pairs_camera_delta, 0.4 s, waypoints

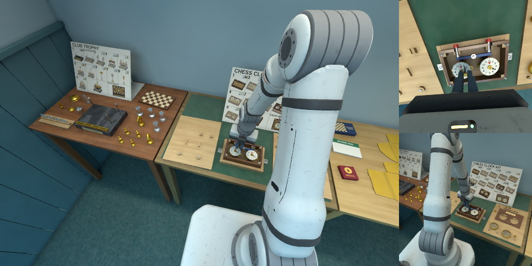R 188 63 810, 0 60 80, 94 27 -21, 9. Base. Camera 764, 0 -61 -79

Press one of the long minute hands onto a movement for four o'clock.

position x=-13 y=+5 z=+4 rotation rx=+0.0 ry=-2.5 rz=-3.2 grip=-8
